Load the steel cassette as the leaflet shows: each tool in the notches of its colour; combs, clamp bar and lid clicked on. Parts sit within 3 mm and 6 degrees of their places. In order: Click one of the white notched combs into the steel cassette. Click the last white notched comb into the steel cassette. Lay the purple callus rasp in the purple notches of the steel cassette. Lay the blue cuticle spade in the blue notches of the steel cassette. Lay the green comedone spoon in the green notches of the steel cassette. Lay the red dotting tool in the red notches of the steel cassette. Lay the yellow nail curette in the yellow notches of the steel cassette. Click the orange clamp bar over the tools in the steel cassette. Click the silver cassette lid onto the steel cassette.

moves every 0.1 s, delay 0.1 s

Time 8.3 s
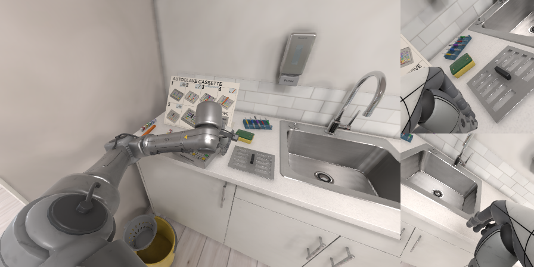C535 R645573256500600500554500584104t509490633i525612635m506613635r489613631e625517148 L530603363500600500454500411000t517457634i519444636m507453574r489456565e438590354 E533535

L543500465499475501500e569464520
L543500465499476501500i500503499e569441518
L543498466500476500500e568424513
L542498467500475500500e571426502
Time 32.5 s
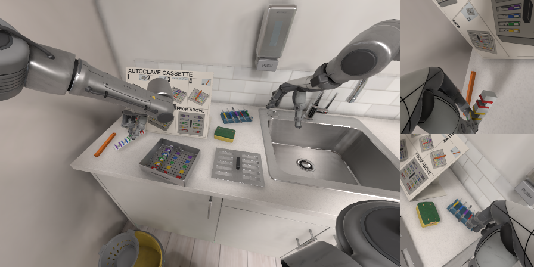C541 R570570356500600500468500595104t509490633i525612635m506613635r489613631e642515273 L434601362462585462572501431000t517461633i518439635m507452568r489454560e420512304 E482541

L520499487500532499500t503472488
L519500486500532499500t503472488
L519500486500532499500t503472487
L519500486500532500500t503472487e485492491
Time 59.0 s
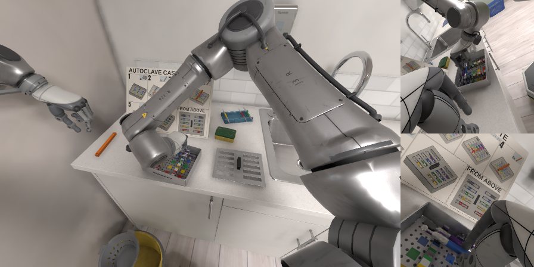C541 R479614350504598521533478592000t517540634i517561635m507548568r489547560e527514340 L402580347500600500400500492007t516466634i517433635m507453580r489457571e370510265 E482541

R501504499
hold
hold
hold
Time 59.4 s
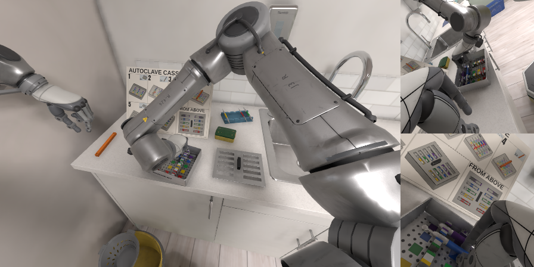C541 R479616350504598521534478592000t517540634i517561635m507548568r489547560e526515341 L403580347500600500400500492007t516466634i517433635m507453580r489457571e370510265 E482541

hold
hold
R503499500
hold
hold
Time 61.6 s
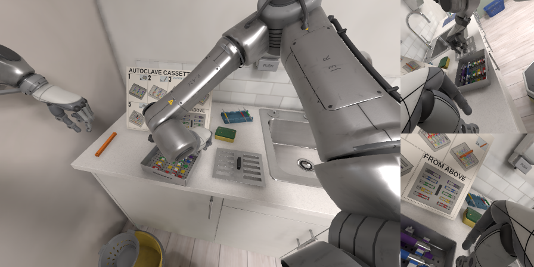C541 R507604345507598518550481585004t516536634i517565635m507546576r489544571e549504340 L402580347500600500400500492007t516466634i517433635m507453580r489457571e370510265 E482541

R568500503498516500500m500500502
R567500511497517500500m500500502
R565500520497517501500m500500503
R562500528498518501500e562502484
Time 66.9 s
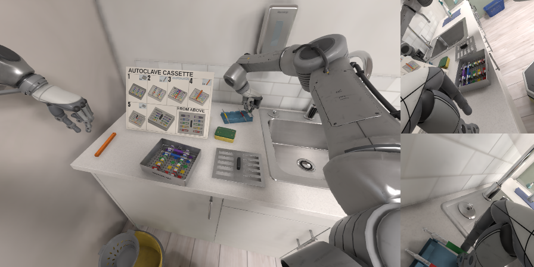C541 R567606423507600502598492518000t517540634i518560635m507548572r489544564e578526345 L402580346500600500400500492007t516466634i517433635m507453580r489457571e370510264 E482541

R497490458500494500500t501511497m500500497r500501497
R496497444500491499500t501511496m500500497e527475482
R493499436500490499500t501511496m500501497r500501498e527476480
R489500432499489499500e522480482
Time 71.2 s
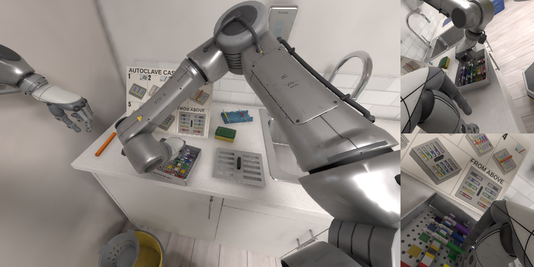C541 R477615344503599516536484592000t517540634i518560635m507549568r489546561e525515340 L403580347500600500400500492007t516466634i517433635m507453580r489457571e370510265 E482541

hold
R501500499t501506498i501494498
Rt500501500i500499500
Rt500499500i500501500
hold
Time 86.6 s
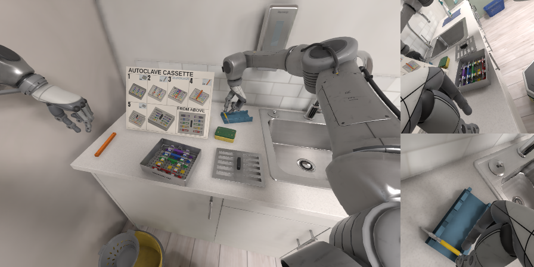C541 R537607420458590492589543515003t516537635i517565636m507547580r489544571e580530346 L402580346500600500400500492007t516466634i517433635m507453580r489457571e370510264 E482541

hold
hold
hold
hold
hold
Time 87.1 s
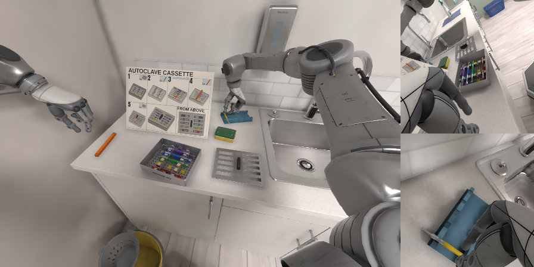C541 R537608420458590493589543515003t516537635i517565636m507547580r489544571e579531346 L402580346500600500400500492007t516466634i517433635m507453580r489457571e370510265 E482541

R499499498
hold
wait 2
R500505499t500499500i500501500e492503503
R499511499
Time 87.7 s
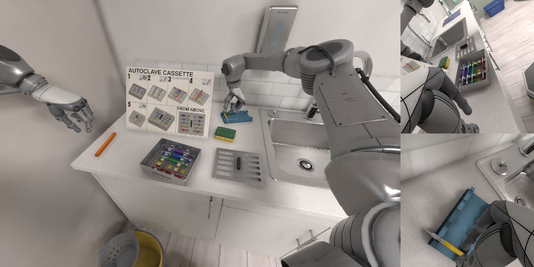C541 R537608420458590493589543515003t516537635i517565636m507547580r489544571e579530346 L402580346500600500400500492007t516466634i517433635m507453580r489457571e370510265 E482541

R499513499
R500513499
R500510498
R500506498
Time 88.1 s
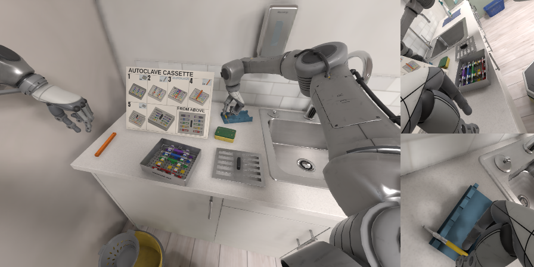C541 R537614420458590493589543515004t516536635i517565636m507547580r489544571e578533347 L402580346500600500400500492007t516466634i517433635m507453580r489457571e370510265 E482541

hold
hold
hold
Rt501505500i500496500
Rt501506500i500495500
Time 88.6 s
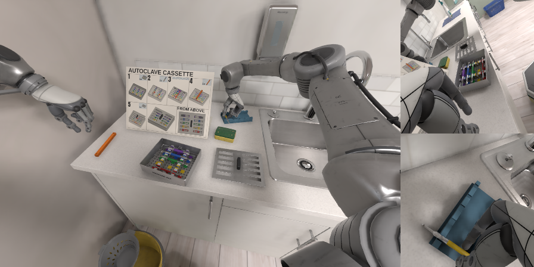C541 R537615420458590493589543515004t516536635i517565636m507547580r489544571e578533347 L402580346500600500400500492007t516466634i517433635m507453580r489457571e370510265 E482541

Rt501506500i500494500
Rt501506500i501494500
R502494499t501504498i501496498
R506486500t501508496i502492496m500500498r500500498
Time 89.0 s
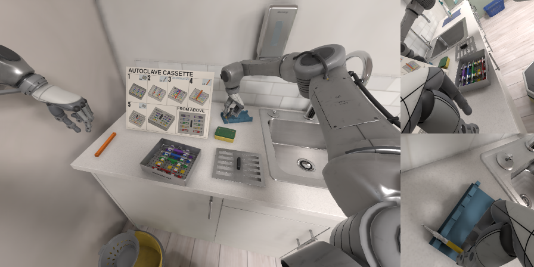C541 R537615420458590493589543515000t517541636i517561637m507547580r489544571e578533347 L402580346500600500400500492007t516466634i517433635m507453580r489457571e370510265 E482541

R507477497500499499500t501512495i502488495m500500496r500500497
R505470491t501512496r500500497
R505474479500498499500t501511497m500500497r500500497
R507485463500496499500t501511497m500500497r500500497
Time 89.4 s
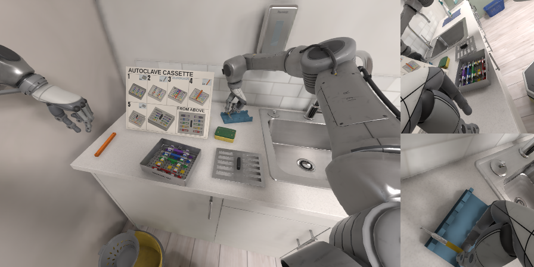C541 R539606418459591493589542516000t517542634i518560636m507547576r489544568e583526344 L402580346500600500400500492007t516466634i517433635m507453580r489457571e370510264 E482541

R509495449500494498500t501511497m500500497r500500497
R511498438500493497500t501511496m500500497r500501497
R510498432500493497500t501511496m500500497r500501497e533481476
R509498430499492497500e530483476
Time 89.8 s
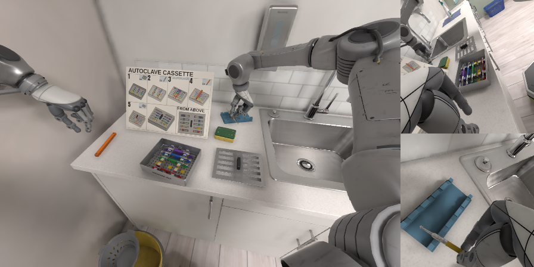C541 R543603397462592491589539524000t517542634i518560636m507547572r489545564e599517334 L402580346500600500400500492007t516466634i517433635m507453580r489457571e370510265 E482541

R507499429499491496500t501510497m500500497r500501497
R505499430499491496500t501510497
R503500429500490496500t501510497m500501498r500501498
R501500429500489495500t501511496m500501498e512492486
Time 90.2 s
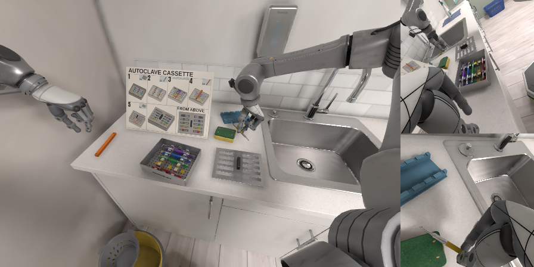C541 R546603368468594488587534535000t517542634i518560636m507547569r489546560e610513325 L402580347500600500400500492007t516466634i517433635m507453580r489457571e370510265 E482541

R496499429500488495500e503491492
R490499430501487495500e493490500
R482499431502485494500
R472499434502483493500
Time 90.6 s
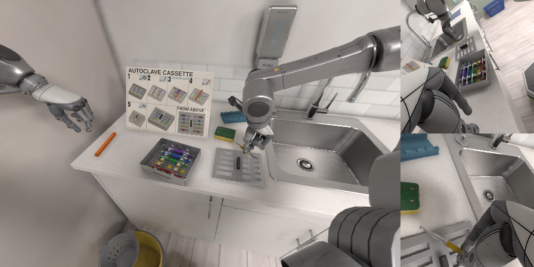C541 R544603339477596487582527551000t517542634i518560636m507548568r489546560e608508324 L402579347500600500400500492007t516466634i517433635m507453580r489457571e370510265 E482541

R459499445503481493500
R445500459504479493500e399485540
R435500476504479494500e392488530
R430500494504481495500e403494516
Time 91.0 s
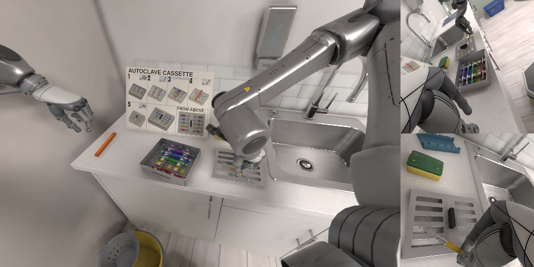C541 R527603319490599489566515574000t517542634i518560636m507548568r489546560e571502338 L402580347500600500400500492007t516466634i517433635m507453580r489457571e370510265 E482541

R431500509504484496500e423500507
R433501519504486497500e440504502
R436501526504487499500e454506500
R438500531504488499500e462507499
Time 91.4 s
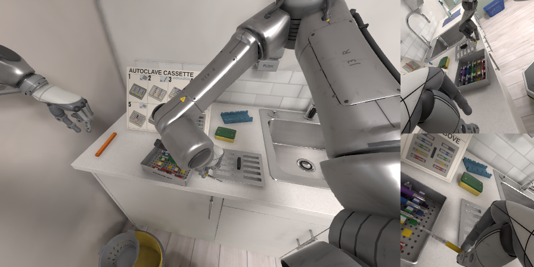C541 R499603324499600494549506587000t517542634i518560636m507548568r489546560e544502339 L402580347500600500400500492007t516466634i517433635m507453580r489457571e370510265 E482541

R445500532504490500500e468508499
R455502528504492500500
R469505520503494501500
R483509511
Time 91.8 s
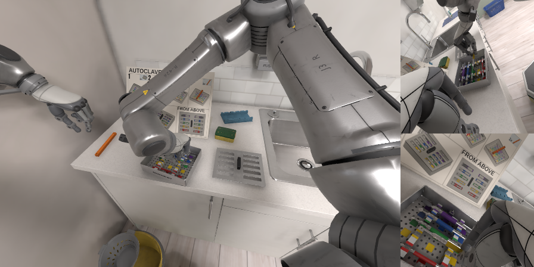C541 R478604336502600499537500593000t517542634i518560636m507548568r489546560e532505338 L402580347500600500400500492007t516466634i517433635m507453580r489457571e371510265 E482541

R493509505501498501500
hold
hold
R501500499
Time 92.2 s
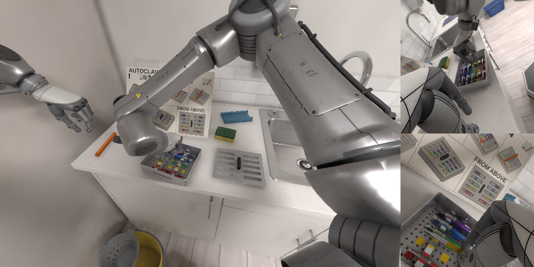C541 R475607338501600500535500594000t517542634i518560636m507548568r489546560e530507338 L403580347500600500400500492007t516466634i517433635m507453580r489457571e370510265 E482541

hold
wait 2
R502499499
hold
R502499500
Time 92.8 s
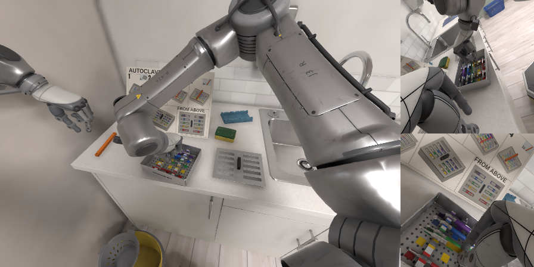C541 R475607338501600500535500594000t517542634i518560636m507548568r489546560e531507339 L402580347500600500400500492007t516466634i517433635m507453580r489457571e370510265 E482541

hold
hold
R501504499501502502500
R501508498502504504500
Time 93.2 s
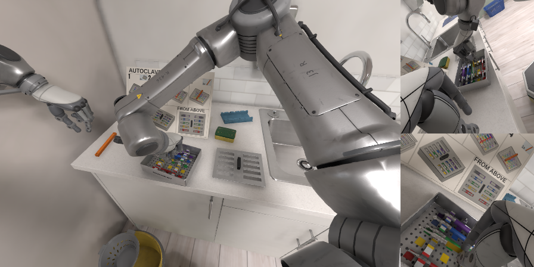C541 R475607339501600500535500594000t517542634i518560636m507548568r489546560e531508339 L402580347500600500400500492007t516466634i517433635m507453580r489457571e370510265 E482541

R501512498501504504500
R501513499
R501512499
R501509499
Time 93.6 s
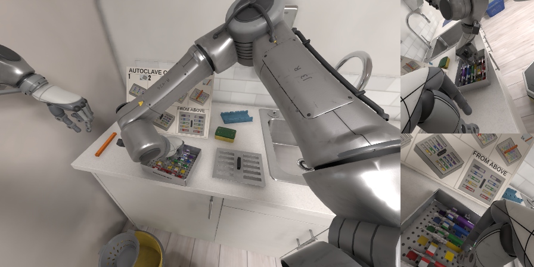C541 R475613338497600501539500592000t517542634i518560636m507548568r489546560e529511340 L402580347500600500400500492007t516466634i517433635m507453580r489457571e370510265 E482541

R501506499501500500500
R502504499
R502502499
hold
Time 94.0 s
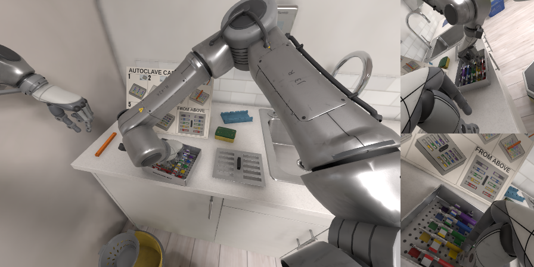C541 R475615338497600502539500592000t517542634i518560636m507548568r489546560e528513340 L403580347500600500400500492007t516466634i517433635m507453580r489457571e370510265 E482541

hold
hold
R501500499t501505499i501494498 L500503503503501500500
Rt500501500i500499500 L498507507506502501500
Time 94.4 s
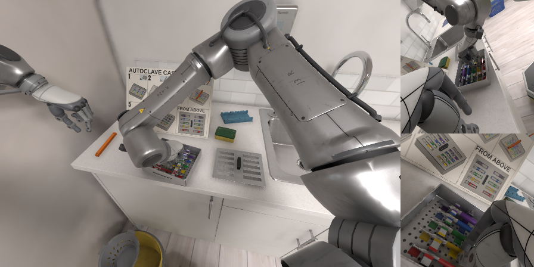C541 R475616338497600502539500592000t517542634i518560636m507548568r489546560e528513340 L402580347500600501400500492007t516466634i517433635m507453580r489457571e370511265 E482541

Rt500499500i500501500 L498506506
hold
Rt500499499i500501499
R501498499
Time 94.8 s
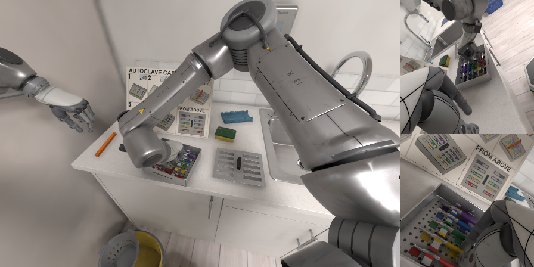C541 R475616338497600502539500592000t517540634i518562636m507548568r489546560e528513340 L402582349499600505400500494007t516466634i517433635m507453580r489457571e370512265 E482541

R501491499t499497500i499504500
R501481500i499503500
R503469500m500500502r500499504
R506461500500499500500m500499508r500497506
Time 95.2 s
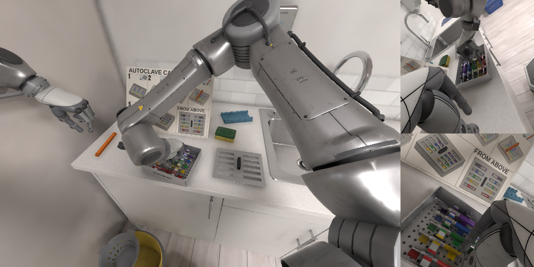C541 R475611338497600502539500592003t516538634i517565635m507548568r489546560e531508339 L402582349499600505400500494007t516466634i517433635m507453580r489457571e370512265 E482541

R516465501500497500500t500499500m500500506r500498508
R527474503500495500500m500500503r500499506
R542480506499492500500m500498504r500500505e552482497
R554481509499489499500m500498505
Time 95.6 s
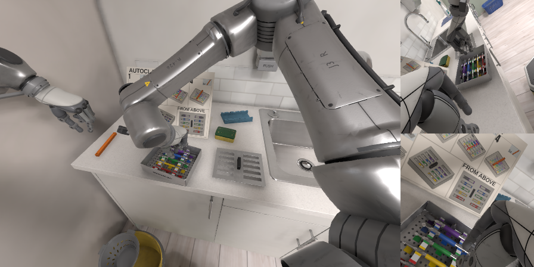C541 R482598340496600502534500594004t516537634i517565635m507547574r489544569e547499338 L402582349499600505400500494007t516466634i517433635m507453580r489457571e370512266 E482541

R561481509500487499500
R563481509500487499500m500501502
R563481509500487499500m500501501e590497474
R563480509500487499500m500501501e592503464
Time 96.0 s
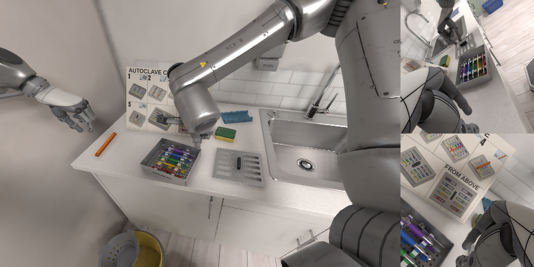C541 R507590344497600501516500599003t516537634i517565635m507546579r489544571e582495331 L401582349499600505400500494007t516466634i517433635m507453580r489457571e370512265 E482541

R563480509500487499500e594513456
R563480509500487499500e591523448 L500501501502501500500
R563481509500487499500e583532441 L496512512510503500500
R563481510500487499500 L490525525519506500500
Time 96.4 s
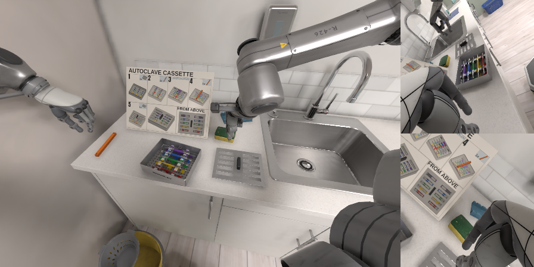C541 R533582348498600500496500600003t516537634i517565635m507547580r489544571e621504309 L401583350500600508400500495007t516466634i517433635m507453580r489457571e368514266 E482541

R562481510500487499500 L485535534525508500500
R561481509500487499500 L483539537527509499500
R556482508500488499500 L485541531524507499500
R549484507500490498500 L488539523518505499500
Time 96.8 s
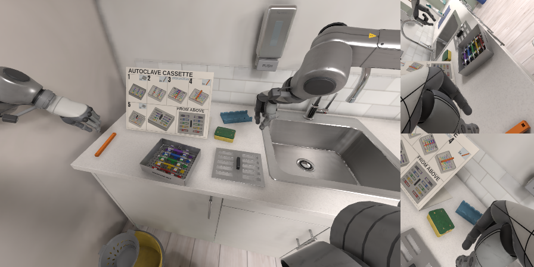C541 R558574353498600500478500597003t516537634i517565635m507547580r489544571e643522283 L395597366503592540400500507007t516466634i517433635m507453580r489457571e364530268 E482541

R535489505500493499500 L493530512511503499500
R522493503500495499500e505512489 L497520505506501500500
R510496501 L499510501
L500503499501500500500
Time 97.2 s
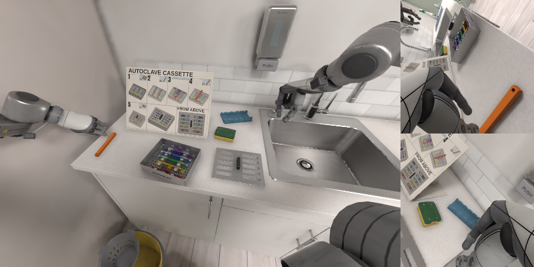C541 R572570356499600500468500595003t516537634i517565635m507547580r489544571e646529275 L393608371505585552401500510007t516466634i517433635m507453580r489457571e363539269 E482541

hold
hold
hold
hold
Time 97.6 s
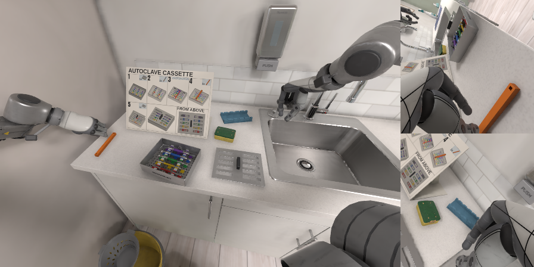C541 R572570356500600500468500595003t516537634i517565635m507547580r489544571e646528276 L393608371505585552401500510007t516466634i517433635m507453580r489457571e363539269 E482541

R499499498
hold
R499499498
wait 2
L502508497t500502500i500498500
L503517496501499500500
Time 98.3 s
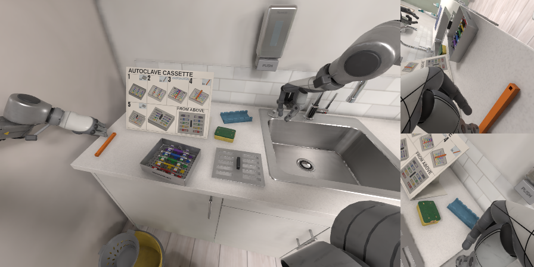C541 R571570355500600500468500595003t516537634i517565635m507547580r489544571e646528276 L393609371505585552401500510007t516466635i517432635m507453580r489457571e363539269 E482541

L502522497
L501521497
L501516498
L501510498
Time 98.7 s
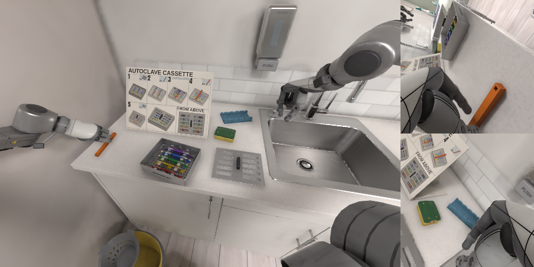C541 R571570355500600500468500595003t516537634i517565635m507547580r489544571e646528276 L394618370505585553400500509010t516468634i517431635m507453580r489457571e362544269 E482541

L500503499
hold
Li499500500
hold
L500500499t500497500
Lt501495500i500504500
Lt501494500
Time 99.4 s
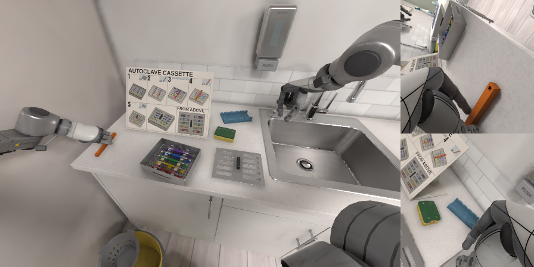C541 R571570355500600500468500595003t516537634i517565635m507547580r489544571e646528276 L394619371505585553400500509009t516467635i516431635m507453580r489457571e362545269 E482541

Lt501494499i500504500
Lt501494499i500504500
Lt501494499i501504500
Lt501495498i501505498
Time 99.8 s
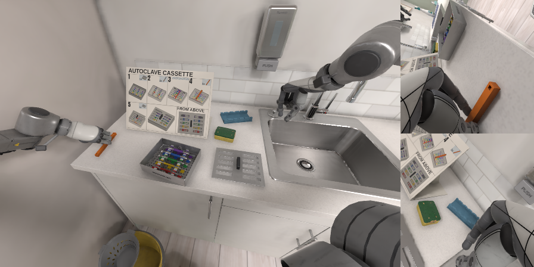C541 R571570356500600500468500595003t516537634i517565635m507547580r489544571e646528276 L394619371505585553400500509002t516463635i517435636m507453580r489457571e362545269 E482541

Lt502484494i503516494m500500497r500500498
Lt503473489i505526488r500500497
Lt503471487i505529486m500500496r500500497
L499499499t503472487m500500497r500500497
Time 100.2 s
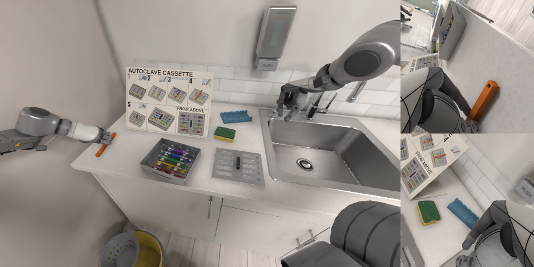C541 R571570355500600500468500595003t516537634i517565635m507547580r489544571e646528276 L394619371505585553400500509000t517460634i517436635m507453578r489457569e362545269 E482541

L499492499t503472488m500500497r500500497e502493502
L499482498t503473488m500500497r500500497
L500466499t502476490i503526488m500500497r500499497
L503458498t501484494i501518493m500500497r500499497
